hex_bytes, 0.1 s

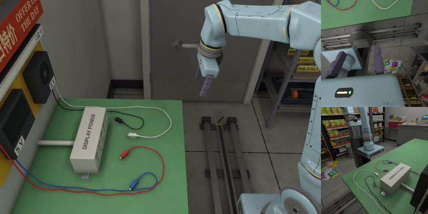R 127 532 688, -19 98 1, -6 -2 100, 72. Camera 821, 1 70 72, 100 -1 0

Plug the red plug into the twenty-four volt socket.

8488058217E981C675000
